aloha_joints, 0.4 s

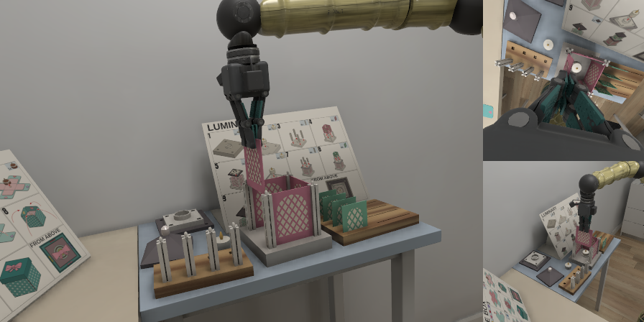R joints 116 18 85 98 115 90 -100, 650 116 242, 0 0 -100, -1 -100 0, 1. Torso joints 494. Camera 30 365 335, 92 -33 -20, -36 -93 -10
[2.026, 0.318, 1.481, 1.717, 2.005, 1.563, -1.753, 0.01, 0.494]

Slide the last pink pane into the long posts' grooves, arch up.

[2.020, 0.319, 1.476, 1.722, 1.999, 1.556, -1.751, 0.00, 0.494]
